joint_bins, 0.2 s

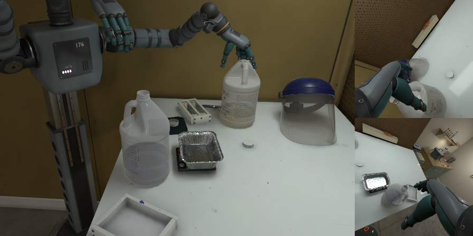R joints 143 10 -84 100 -73 95 -88, 319 58 421, 0 0 -100, 100 0 0, 96, tips 15 -12 123, 21 106 124, 4 106 125, -13 107 122, -28 104 102. L joints 43 77 -11 99 52 -94 30, 432 490 288, 0 16 -99, -87 -49 -8, 71, tips 15 12 123, 16 -105 124, 6 -43 75, -10 -40 66, -21 -39 60. Torso joints 789. Camera 1076 -379 643, -66 58 -48, 66 75 1

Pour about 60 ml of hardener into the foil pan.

128 128 128 127 128 128 127 255 128 128 128 128 128 128 128 128 128 128 128 128 128 128 128 165 124 85 118 122 122 127 189 128 128 128 128 128 128 128 128 128 128 128 128 128 128 128 127
